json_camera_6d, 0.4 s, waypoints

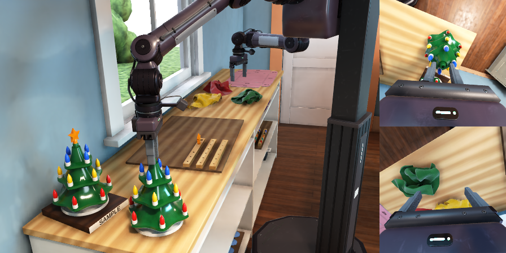R 270 -274 2009, 4 93 35, -64 30 -71, 110. L -99 81 982, 4 94 35, -10 35 -93, 33. Base. Camera 626, -4 -94 -35
{"right": {"position": [0.270, -0.274, 2.009], "rotation": [0.766, 0.194, -0.613, -0.641, 0.297, -0.708], "gripper": 0.110}, "left": {"position": [-0.099, 0.081, 0.982], "rotation": [0.994, -0.005, -0.111, -0.102, 0.352, -0.931], "gripper": 0.033}, "base": [0.000, 0.000, 0.000]}

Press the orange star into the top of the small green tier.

{"right": {"position": [0.270, -0.274, 2.009], "rotation": [0.766, 0.195, -0.612, -0.641, 0.296, -0.708], "gripper": 0.110}, "left": {"position": [-0.096, 0.064, 0.988], "rotation": [0.989, 0.016, -0.149, -0.145, 0.352, -0.925], "gripper": 0.024}, "base": [0.000, 0.000, 0.000]}
